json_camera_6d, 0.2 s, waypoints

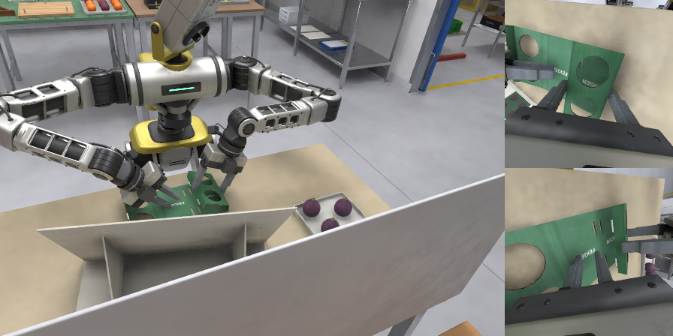R -218 86 997, 55 45 70, 72 -68 -13, 23. L -118 52 1029, -45 80 39, 79 15 59, 77. Base. Camera 712, 7 -79 -61
{"right": {"position": [-0.218, 0.086, 0.997], "rotation": [-0.420, -0.572, 0.704, 0.720, -0.682, -0.125], "gripper": 0.023}, "left": {"position": [-0.118, 0.052, 1.029], "rotation": [-0.413, -0.576, 0.705, 0.792, 0.154, 0.590], "gripper": 0.077}, "base": [0.000, 0.000, 0.000]}

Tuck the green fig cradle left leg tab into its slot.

{"right": {"position": [-0.217, 0.092, 1.004], "rotation": [-0.415, -0.578, 0.703, 0.726, -0.676, -0.127], "gripper": 0.024}, "left": {"position": [-0.122, 0.057, 1.030], "rotation": [-0.413, -0.575, 0.706, 0.852, 0.030, 0.523], "gripper": 0.072}, "base": [0.000, 0.000, 0.000]}
